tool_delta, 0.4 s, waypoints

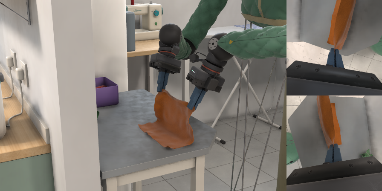R 59 424 1450, -19 88 -44, -83 -38 -40, 2. L 151 425 1255, -42 91 -1, 83 39 40, 2. Base. Camera 560, 0 30 96, 100 2 0

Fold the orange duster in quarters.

R496473514503501500498 L497527512496500499498 B500500500
